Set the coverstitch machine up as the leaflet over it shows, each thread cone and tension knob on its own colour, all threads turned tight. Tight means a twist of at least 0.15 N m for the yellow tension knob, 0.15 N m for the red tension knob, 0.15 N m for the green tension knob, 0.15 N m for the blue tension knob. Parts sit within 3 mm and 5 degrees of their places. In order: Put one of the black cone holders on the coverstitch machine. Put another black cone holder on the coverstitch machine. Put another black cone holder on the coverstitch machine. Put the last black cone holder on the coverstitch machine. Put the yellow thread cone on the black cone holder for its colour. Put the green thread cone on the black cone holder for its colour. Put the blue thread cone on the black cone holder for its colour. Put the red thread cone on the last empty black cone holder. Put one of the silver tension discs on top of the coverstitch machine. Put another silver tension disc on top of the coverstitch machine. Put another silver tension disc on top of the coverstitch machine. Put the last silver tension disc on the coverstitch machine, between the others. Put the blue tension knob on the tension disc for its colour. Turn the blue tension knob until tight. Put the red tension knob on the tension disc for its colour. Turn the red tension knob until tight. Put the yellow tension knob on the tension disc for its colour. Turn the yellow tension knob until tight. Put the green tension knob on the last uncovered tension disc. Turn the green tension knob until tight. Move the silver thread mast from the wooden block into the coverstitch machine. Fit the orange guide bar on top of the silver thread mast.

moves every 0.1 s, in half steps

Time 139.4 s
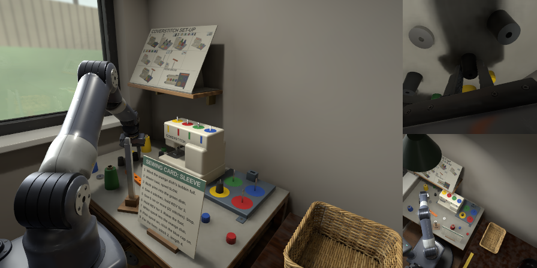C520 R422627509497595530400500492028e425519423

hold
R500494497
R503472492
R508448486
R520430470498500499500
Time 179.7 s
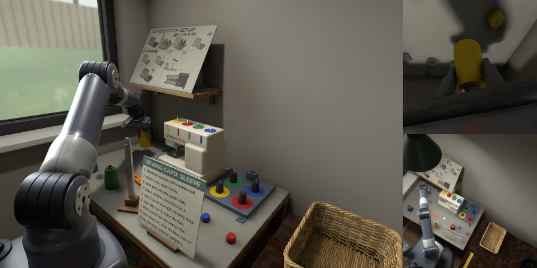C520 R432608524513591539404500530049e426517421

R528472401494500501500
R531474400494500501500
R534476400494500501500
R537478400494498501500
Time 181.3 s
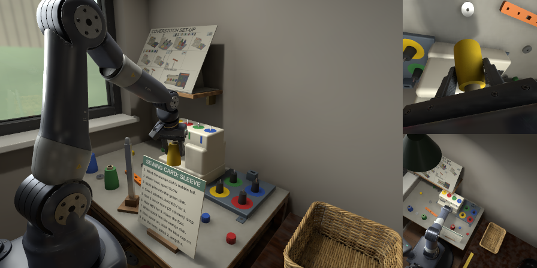C520 R481593446508595529403501523049e438488370

R578492431500498500500
R582492437501496498500
R585494445501496498500
R586496463504496498500
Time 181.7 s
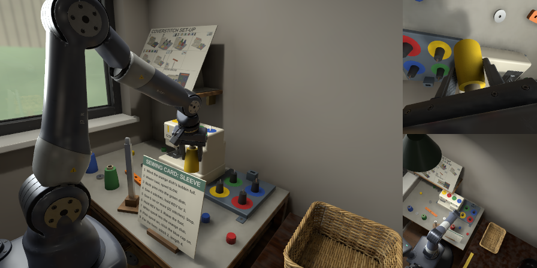C520 R498591433507595531402501520049e443488367

R585500482508496499500
R583504503511498499500
R577508521512498497500
R561518529512498497500
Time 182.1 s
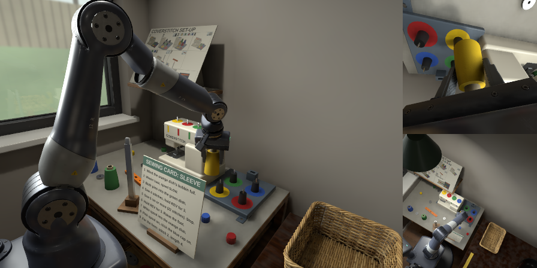C520 R515592432507593537402500518049e454491370

R545526527510498497500
R525534520507500498500
R513536510
R505522504503500500500
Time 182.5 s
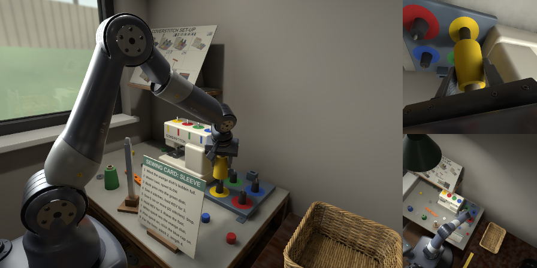C520 R524599437508590543402500518049e462496375

hold
hold
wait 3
R498500499
R497500500
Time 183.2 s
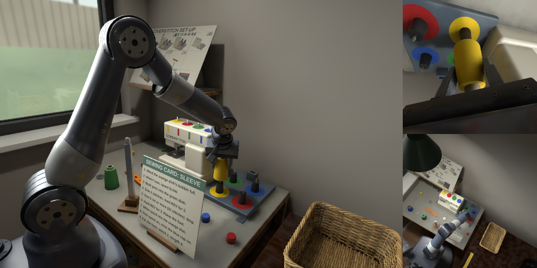C520 R524600437508590543402500517049e462496375

hold
hold
hold
R500510497
R500522497
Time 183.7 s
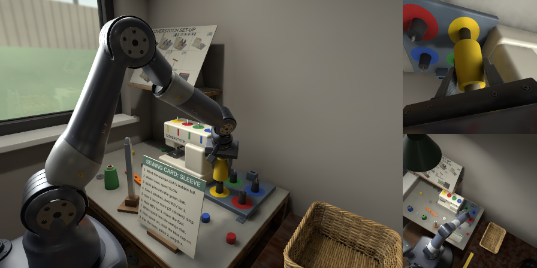C520 R523601438508590543402500517049e463496375

R501528498
R501532498
R498536499
R498536499498500499500
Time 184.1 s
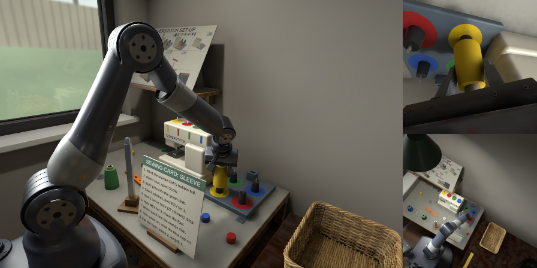C520 R524609437508590543402500517049e466499377

R498534499
R498530499
R500520500
R500512500
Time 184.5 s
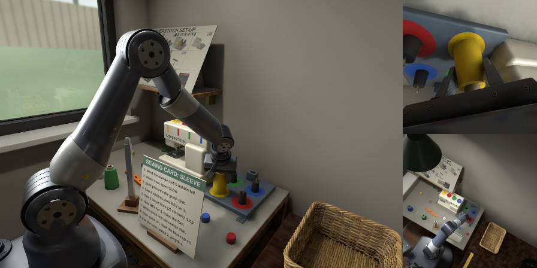C520 R523616437508590542402500517049e469501380

hold
R498500499
hold
hold
R498500499500500500523
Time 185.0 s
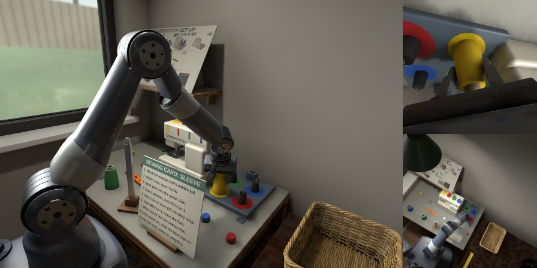C520 R523616437508590543402500518049e470502380

hold
hold
hold
hold
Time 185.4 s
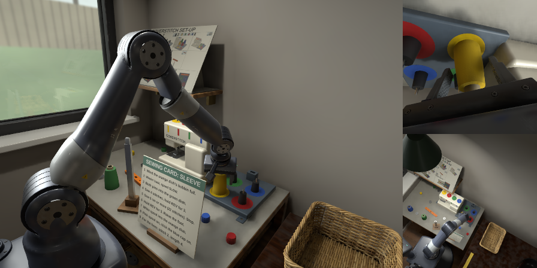C520 R523616437508590543402500517072e470502380

hold
R500486497
R499460492
R497438488
R493428482498498499500
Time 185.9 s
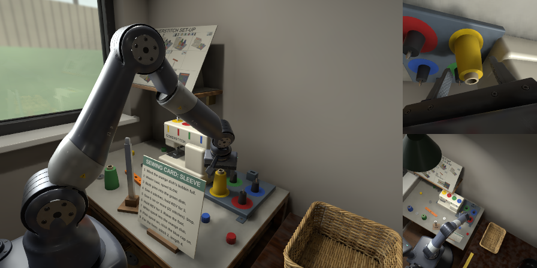C520 R523611437508590543402500517072e466498377

R483430479497494498500
R467442477494492498500
R446456481491490498500
R426464488491488498500
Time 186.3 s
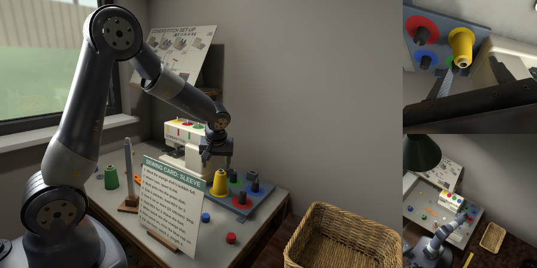C520 R516596432507592539401503512072e455492371

R410470496490486500500
R402476503490486503500
R398482508490488503500
R397484509492488501500
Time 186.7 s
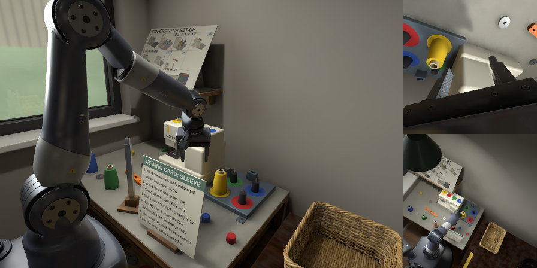C520 R498591432504594534400503503072e441487365

R399486510493486502500
R396488511493486502500
R396490511493486502500
R399492510495486504500
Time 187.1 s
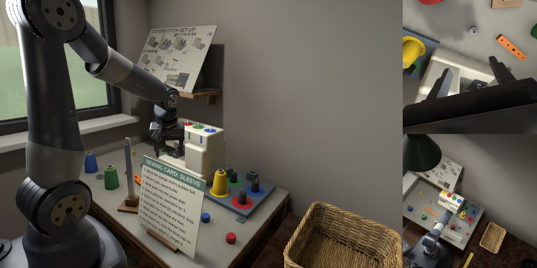C520 R473588435500596528400502492072e432485360

R400492512495484504500
R399494510496484502500
R399496510498484503500
R397500509498480503500
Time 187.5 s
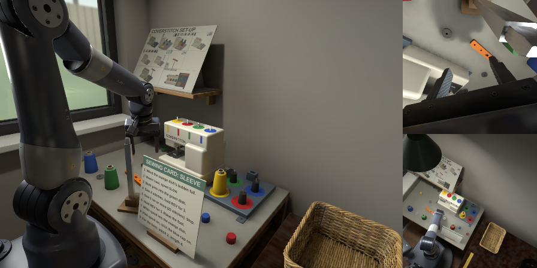C520 R450587437496597524402501480072e427485355

R399506513498478503500
R399512516502476504500
R407522519505472504500
R416534521506468505500
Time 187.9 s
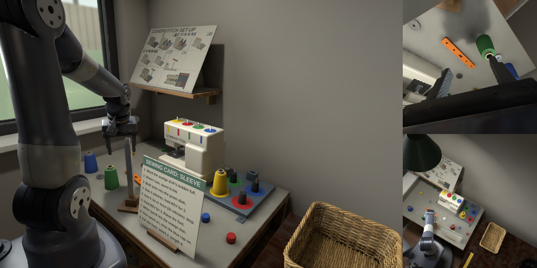C520 R431589440491597523406500465072e426485356

R429548524506470505500
R446558524508472503500
R464560520506478502500
R482556514503488502500
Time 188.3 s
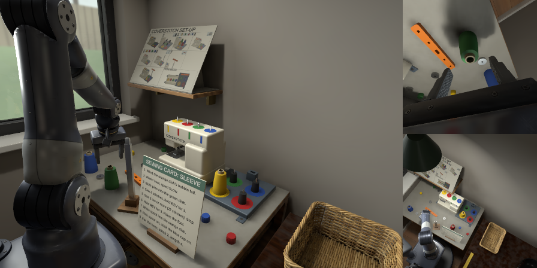C520 R416601445484596525417500444072e426486368

R494540505
R500518500
R501504498502500501500
hold
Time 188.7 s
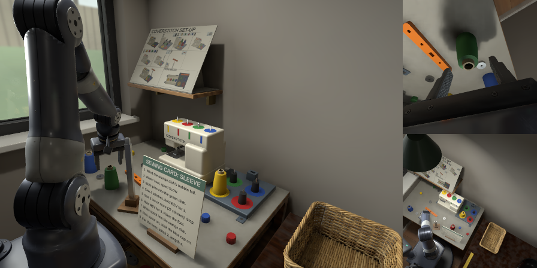C520 R415607446483595525418500443072e426488374

hold
R500524503
R498550506
R497560508
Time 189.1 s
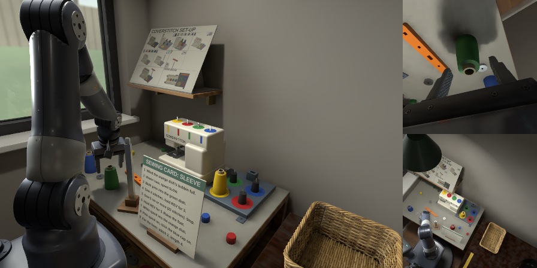C520 R415611446482595525418500443072e426489379

R496556505
R499538502
R500518500
hold
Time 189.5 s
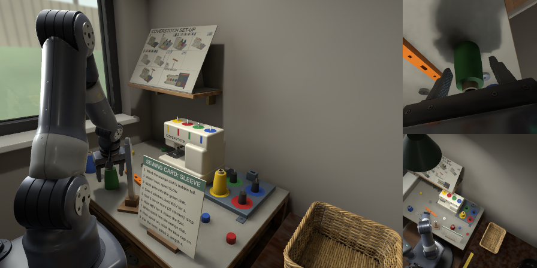C520 R414621447483595525418500443072e425493388

hold
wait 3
R503500500
hold
hold
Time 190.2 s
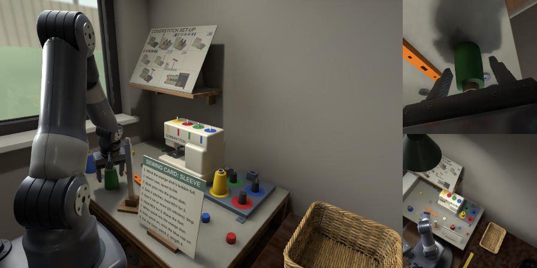C520 R415621447483595525418500443072e425493388

R501498498
hold
R501498498500500500472
hold
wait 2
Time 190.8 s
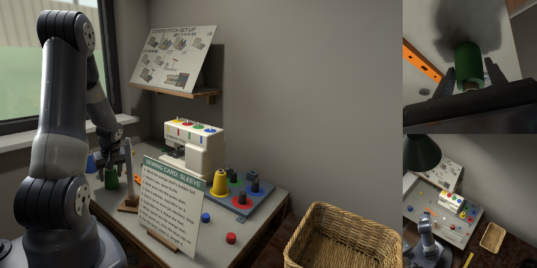C520 R415621447483595525418500443052e425493388

hold
hold
R501494498
R505472496500502500500
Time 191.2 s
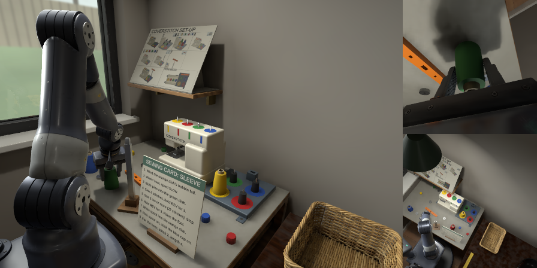C520 R415620447483595525418500443050e425492388

R512444491496504499500
R524422485488512496500
R539412482482520494500
R554414479477524490500
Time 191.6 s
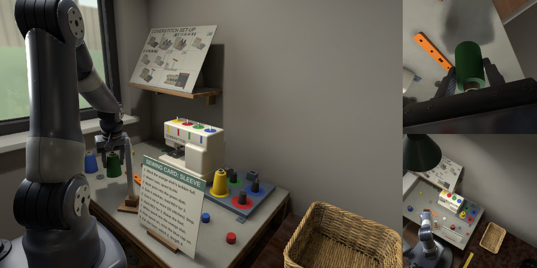C520 R421603444488598517412498452050e426488374

R564424476476524489500
R577438476479520491500
R591450474483514492500
R600464476489508494500
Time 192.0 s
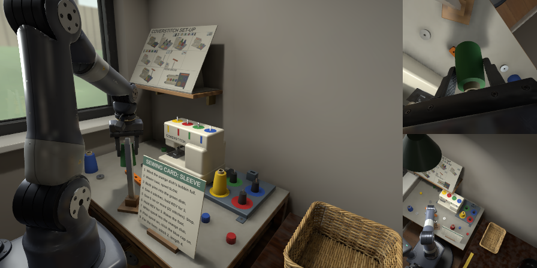C520 R438591439495600505407497464050e428486366

R604474476492504497500
R608482475496500499500
R607486476497496500500
R607490476499494502500
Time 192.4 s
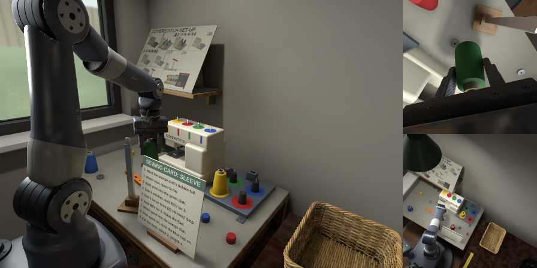C520 R458587435495600502407496464050e432486366

R608492477499494502500
R609494480502494501500
R609494483502492501500
R608496485503492502500
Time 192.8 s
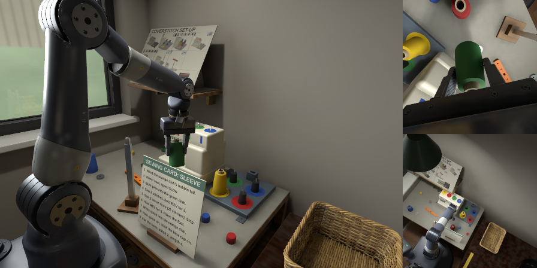C520 R482585431493600502409495460050e440488369

R607498489506492502500
R606500496506492502500
R606500506506492502500
R604502522509492505500
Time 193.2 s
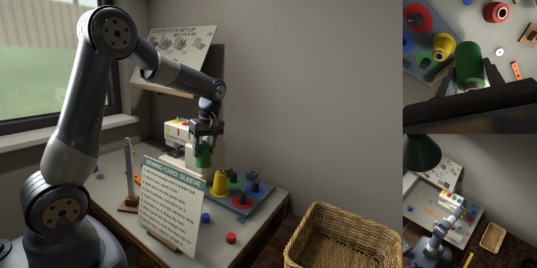C520 R508585431490599507412494453050e453492375

R599504538512492504500
R591510555515492504500
R583514566518492503500
R575520570518490503500
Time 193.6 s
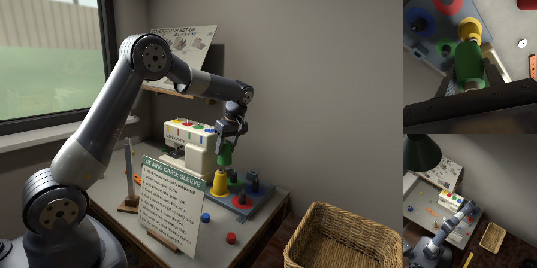C520 R526587442486598516415496448050e469503384

R568526570515492504500
R552534557513494503500
R534538541510496500500
R520540526507498500500
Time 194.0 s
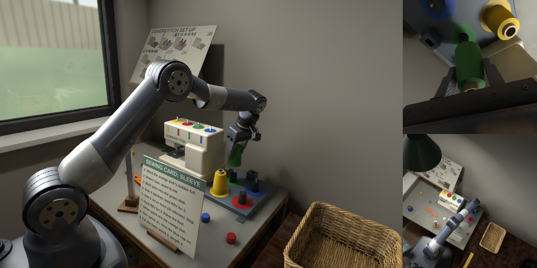C520 R538595454483596524417499443050e481516391

R510542513
R504526505
hold
R498498499
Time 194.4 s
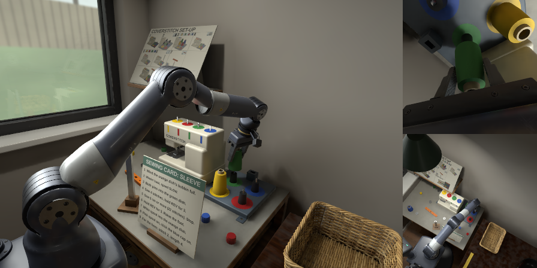C520 R539601456482595525418500443050e484520393

hold
hold
hold
R497498498
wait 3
R498510499
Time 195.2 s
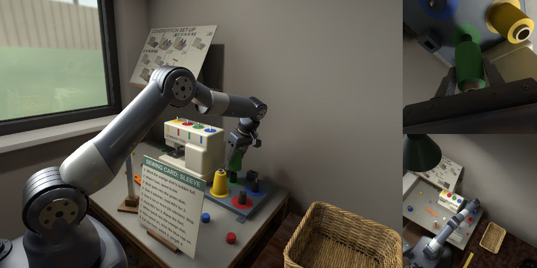C520 R539601456482595525418500443050e484520393

R497522500501500498500
R497530500
R498532499
R500536497
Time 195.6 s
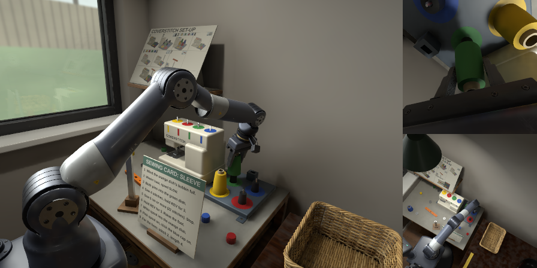C520 R539607456483595525418500443050e484521394

R500538497
R498534499
R498528499
R498518499
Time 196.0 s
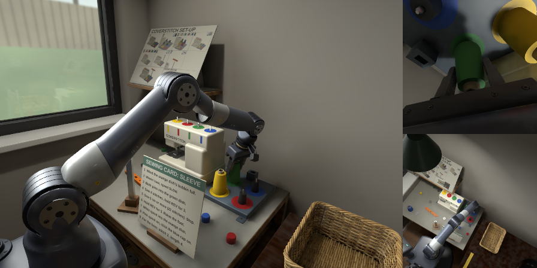C520 R539615456483595525418500443050e486524395

R498510499
R500504500
hold
R500498497
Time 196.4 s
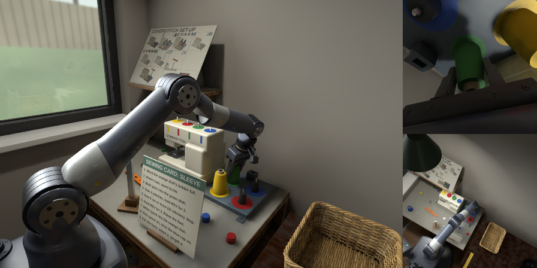C520 R539617456483595525418500443050e486525396

hold
R500500497500500500522
hold
hold
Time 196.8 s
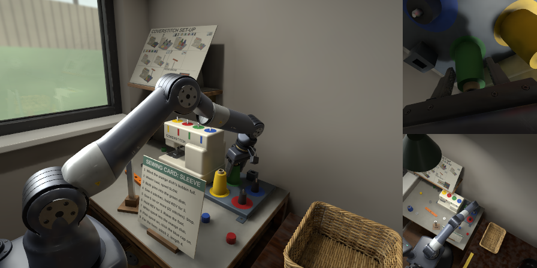C520 R539617456483595525418500443064e487525395

R498498499
R498494499
R500470497
R502442494
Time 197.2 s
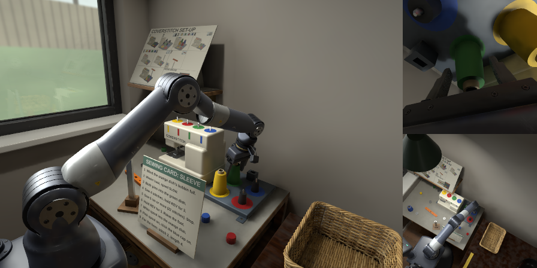C520 R539616456483595525418500443072e486524395

R500422490501500498500
R495414486
R481414478501498496500
R466418469500496493500
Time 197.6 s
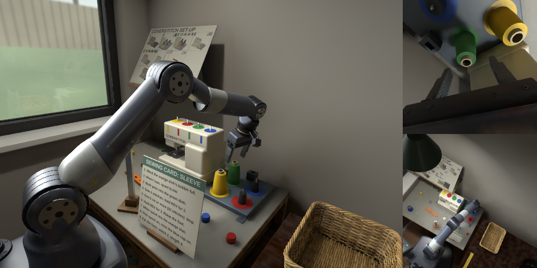C520 R538599454484595526418502443072e481515390

R450420464498496493500
R441422462498496493500
R434426464500496493500
R427428467500498493500
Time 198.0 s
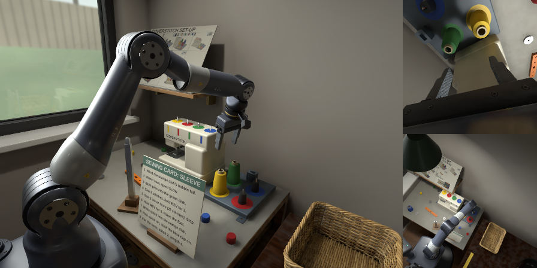C520 R525580446489596525420507440072e466500381

R419436478499500494500
R410444489501500496500
R403462501500500497500
R399478510
